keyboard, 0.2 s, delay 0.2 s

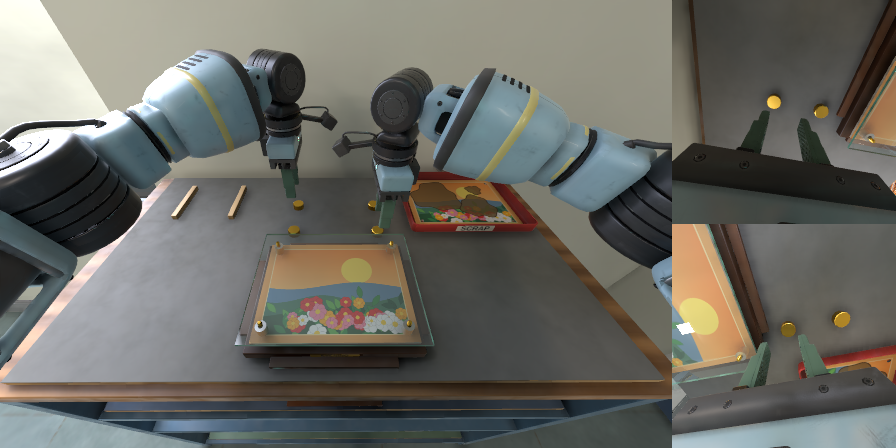R 93 317 358, 1 100 0, -1 0 100, 40. L -95 306 438, 0 100 -1, 0 -1 -100, 40. Base. Head 0 44. Camera 395, 0 69 72, 100 0 0

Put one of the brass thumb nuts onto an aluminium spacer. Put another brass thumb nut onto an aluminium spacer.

R> a1 f6 L> f10 w1
